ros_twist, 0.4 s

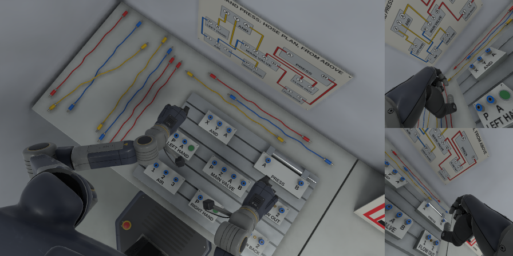R 394 -153 204, 24 -23 -94, 97 11 22, 13, tips 17 27 107, 18 67 108, 6 44 74, -10 40 67, -21 39 59. L 430 209 121, 20 19 -96, -98 3 -20, 13, tips 17 -27 106, 17 -67 108, 6 -43 74, -10 -40 66, -21 -39 60. Base. Camera 257 8 1237, 16 12 -98, 62 -79 0

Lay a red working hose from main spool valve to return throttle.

right_twist: {linear: {x: -0.001, y: 0.000, z: 0.001}, angular: {x: 0.00, y: 0.00, z: 0.00}}
right_gripper: {position: 0.013}
right_thumb: {thumb_x: 0.000, thumb_y: 0.000, thumb_z: 0.000}
right_index: {index_x: 0.000, index_y: 0.000, index_z: 0.000}
right_middle: {middle_x: 0.000, middle_y: 0.000, middle_z: 0.000}
right_ring: {ring_x: 0.000, ring_y: 0.000, ring_z: 0.000}
right_little: {little_x: 0.000, little_y: 0.000, little_z: 0.000}
left_twist: {linear: {x: 0.000, y: 0.000, z: 0.000}, angular: {x: 0.00, y: 0.00, z: 0.00}}
left_gripper: {position: 0.013}
left_thumb: {thumb_x: 0.000, thumb_y: 0.000, thumb_z: 0.000}
left_index: {index_x: 0.000, index_y: 0.000, index_z: 0.000}
left_middle: {middle_x: 0.000, middle_y: 0.000, middle_z: 0.000}
left_ring: {ring_x: 0.000, ring_y: 0.000, ring_z: 0.000}
left_little: {little_x: 0.000, little_y: 0.000, little_z: 0.000}
cmd_vel: {linear: {x: 0.206, y: 0.054}, angular: {z: -0.182}}
